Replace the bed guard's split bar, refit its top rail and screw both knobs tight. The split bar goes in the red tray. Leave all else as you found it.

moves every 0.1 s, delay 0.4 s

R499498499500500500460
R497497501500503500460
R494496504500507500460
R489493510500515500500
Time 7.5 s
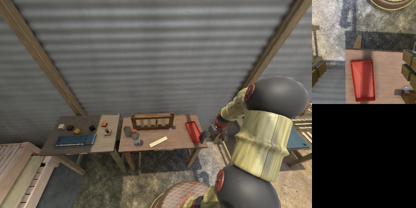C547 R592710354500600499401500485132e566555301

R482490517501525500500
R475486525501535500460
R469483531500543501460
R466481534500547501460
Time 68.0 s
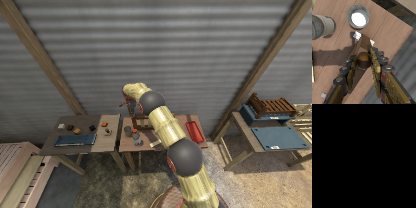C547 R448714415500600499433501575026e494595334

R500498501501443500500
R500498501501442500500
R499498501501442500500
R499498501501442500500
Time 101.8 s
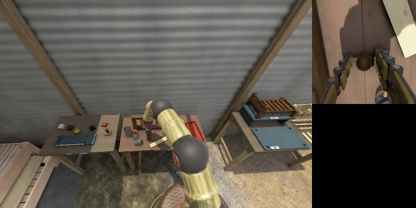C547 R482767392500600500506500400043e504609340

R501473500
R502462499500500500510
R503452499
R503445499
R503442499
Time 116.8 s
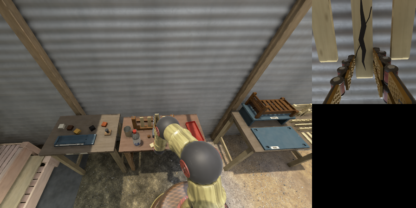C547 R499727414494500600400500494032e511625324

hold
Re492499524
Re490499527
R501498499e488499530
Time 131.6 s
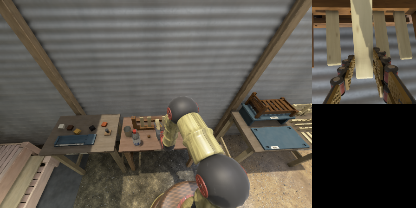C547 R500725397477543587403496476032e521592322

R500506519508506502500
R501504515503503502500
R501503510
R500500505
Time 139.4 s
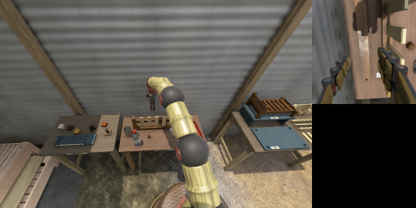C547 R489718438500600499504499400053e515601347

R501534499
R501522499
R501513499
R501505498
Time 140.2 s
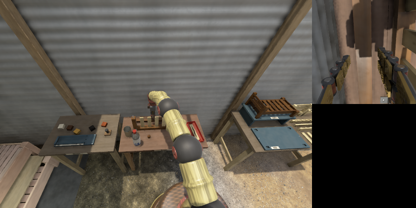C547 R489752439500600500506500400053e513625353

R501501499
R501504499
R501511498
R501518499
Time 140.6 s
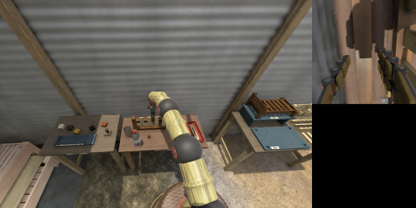C547 R489752439500600500506500400053e513625353

R501521498
R501519499500500500473
R501513499
R502509498
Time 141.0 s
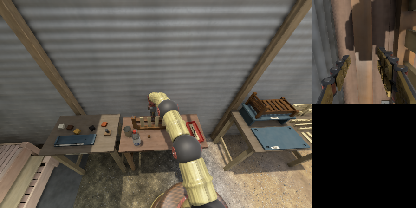C547 R489756439500600500506500400053e513627353

R501503499
hold
hold
hold
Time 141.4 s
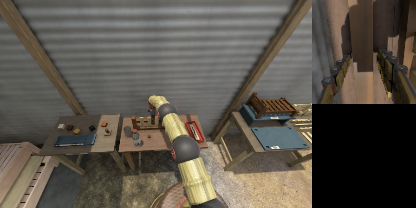C547 R489764439500600500506500400052e513635354

hold
hold
hold
R501497498
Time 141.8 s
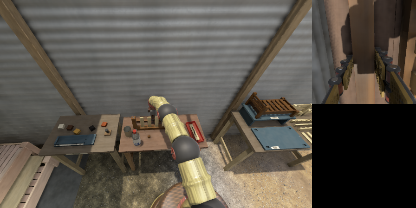C547 R489765439500600500506500400037e513636354

hold
R501497498
hold
hold
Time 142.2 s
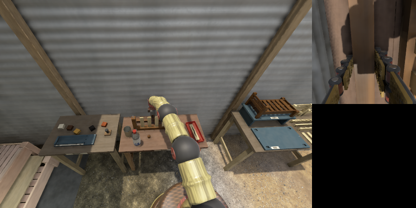C547 R489765439500600500506500400036e513636354

R501492499
R501485499
R501473499
R501462499
R501451499
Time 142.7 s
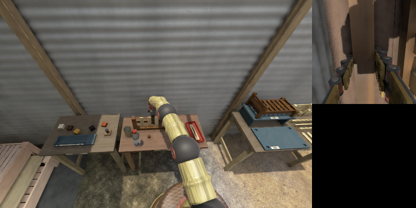C547 R489765438500600500506500400036e513636354

R501446499
R501443499
R501443499
R501442499
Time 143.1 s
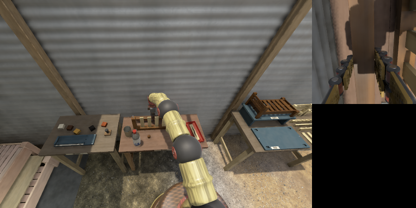C547 R489754438500600500506500400036e513627353

R501443498
R501445496
R501450491
R502460481
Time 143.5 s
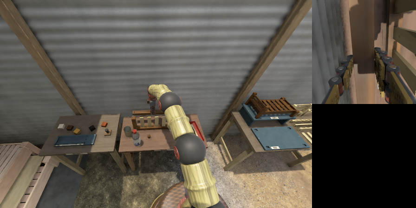C547 R489731438500600500506500400036e514611350

R503472471
R503485462
R503493460
R503501465
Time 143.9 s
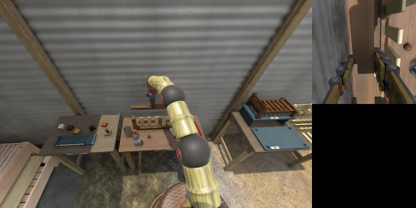C547 R489710436500600500506500400036e515596345

R503505475
R502508487
R501507495
R501503498
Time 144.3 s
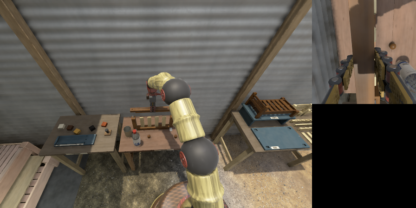C547 R490705422500600501506501400036e516582336

hold
hold
hold
R502502499
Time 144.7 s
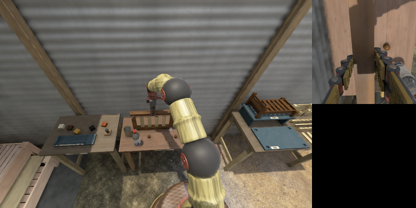C547 R490710417500600500506500400036e516579334

R502507500
R502509500
R501506500
R501504498
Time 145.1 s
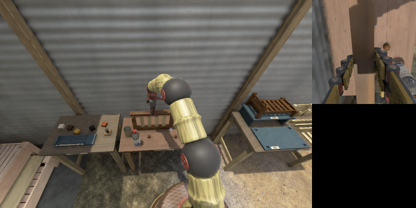C547 R490709417500600500506500400036e516579334

R501503498
R501501499
hold
hold
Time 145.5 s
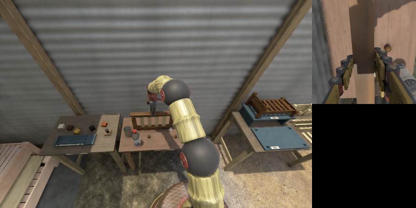C547 R491714417500600500506500400036e516582335

hold
R501501499
R501506499
R501509499
R501508499
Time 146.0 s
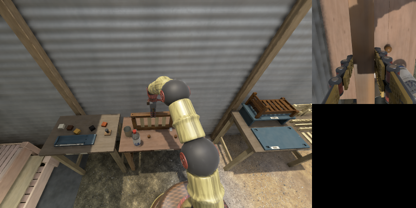C547 R491715417500600500506500400036e516582335

R502507499
R502508498
R501507498
R501506498
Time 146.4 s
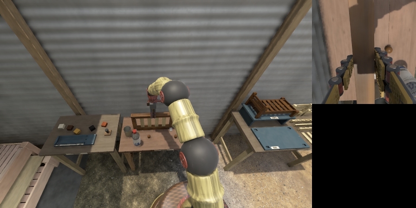C547 R490718417500600500506500400036e515584336

R501506498
hold
hold
R501502498500500500517
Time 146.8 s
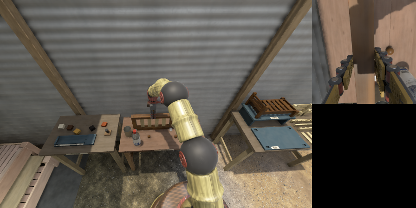C547 R491721417500600500506500400036e515586338

R501499498
R501498498
hold
hold
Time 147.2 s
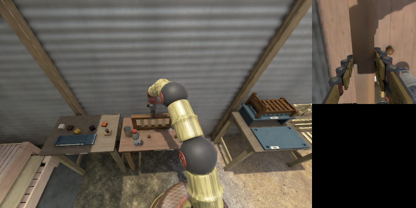C547 R490721418500600500506500400036e515587339

hold
hold
hold
hold
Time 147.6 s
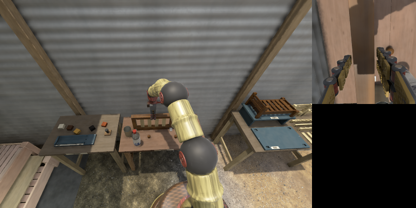C547 R491721417500600500506500400052e515586337

hold
R501493499
R501486499
R501475498
R500469495500499500492
R497469488
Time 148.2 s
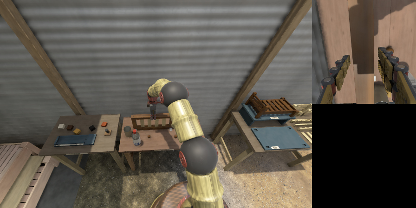C547 R491721417500600500506500400053e515586337

R494477477500498500500
R489487465
R486496458
R487509460499499500500
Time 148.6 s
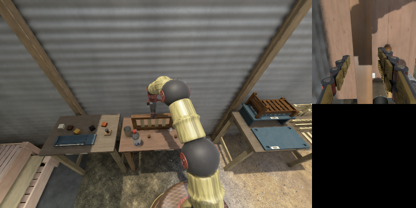C547 R490713416500600500506500400053e516581334

R490521468499498500500
R494536480499498500500
R497546490500498500500
R499552495500498501500
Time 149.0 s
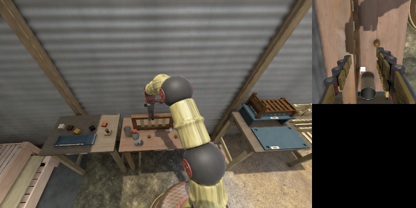C547 R486707404500600501508501400045e514572326

R499553496500498501500
R499550496
R499546495500498500500
R499537497
